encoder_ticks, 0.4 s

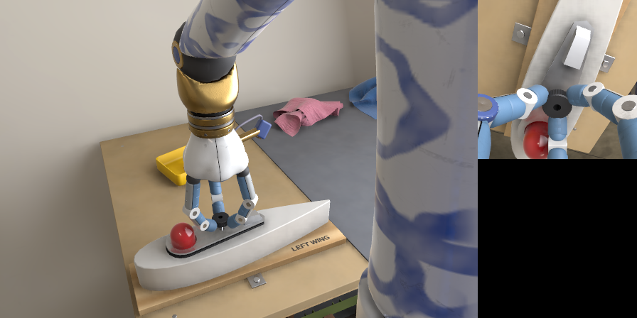R joints 9 2 16 123 -1 55 -162, 393 41 933, 0 0 -100, -98 19 0, 20, tips 0 -18 146, 15 9 146, -15 9 146. Torso joints 444. Base. Camera -39 167 1306, 80 -30 -52, -38 -92 -5
2147,2073,2229,3445,2042,2673,209,20,0,-18,146,15,9,146,-15,9,146,444,0,0,2048

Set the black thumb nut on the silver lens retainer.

2134,2080,2219,3454,2039,2657,502,5,0,-5,140,-2,-1,136,2,0,137,444,0,0,2048
